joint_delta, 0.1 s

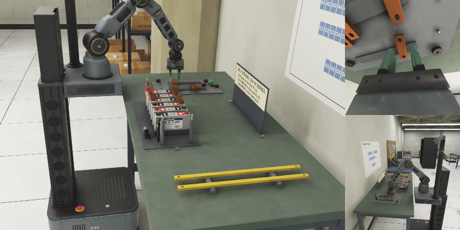R joints -14 39 106 0 35 111, 495 106 57, 0 0 -100, -99 13 0, 36. Torso joints 579. Base. Camera 55 -1826 739, 20 88 -42, 98 -20 4

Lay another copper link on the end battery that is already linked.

R499528491500480501500 B500500500
